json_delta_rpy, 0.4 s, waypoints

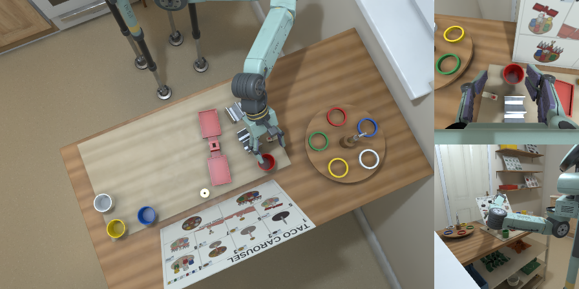R 829 -80 121, 65 -9 -75, -13 -99 0, 75. Base. Camera 849 -309 1120, -13 11 -99, 62 78 0

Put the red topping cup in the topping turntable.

{"arm": {"position": {"x": 12.7, "y": -20.8, "z": -22.2}, "rotation": {"roll": 0.0, "pitch": 0.4, "yaw": -1.2}}, "base": {"forward": 0.0, "left": 0.1, "turn_left": 0.0}}
